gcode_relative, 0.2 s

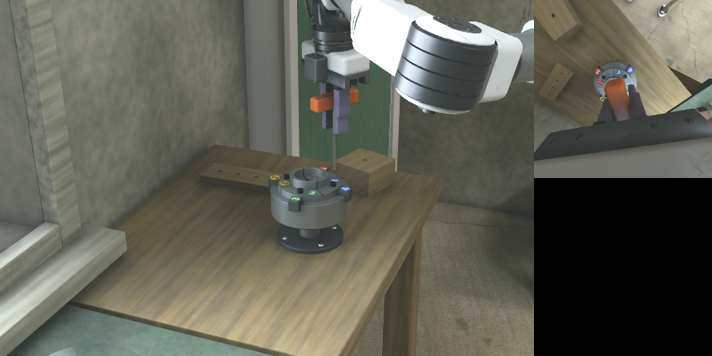R 573 -99 205, 0 1 -100, -51 86 1, 19. Base. Camera 695 1112 687, -1 -90 -43, -100 3 -3

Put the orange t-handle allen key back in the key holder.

G91 G1 X-13.1 Y-33.8 Z0.6 A0.0 B0.0 C2.3 S0.0
